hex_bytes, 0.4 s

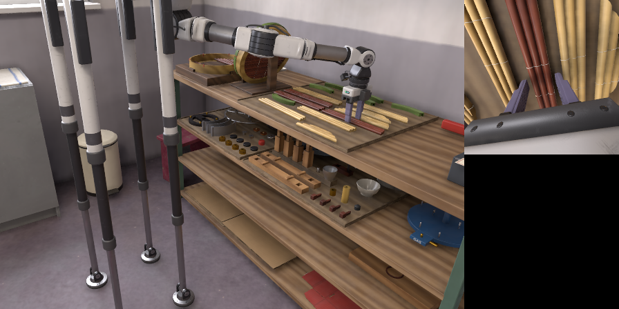R 461 514 1378, 0 100 1, 81 -1 58, 49. Base. Camera 1365, 1 44 90, 100 -2 0

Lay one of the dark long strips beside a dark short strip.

7FF80280A8187F27FFBD0800800800
